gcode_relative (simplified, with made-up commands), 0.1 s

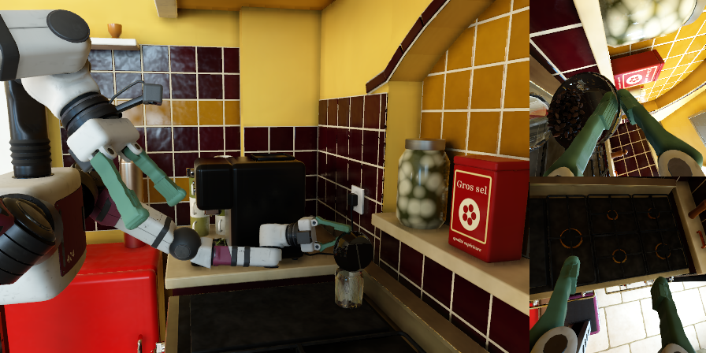R 295 -298 1297, 57 -22 -79, -36 -93 0, 100. L 730 101 1109, 81 -56 16, -10 14 99, 1. Camera 334 -797 1409, 20 97 -16, 98 -20 0

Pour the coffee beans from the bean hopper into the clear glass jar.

T2 G91 G1 X-0.5 Y0.9 Z-0.5 A-0.4 B-0.3 C0.3 S0.2
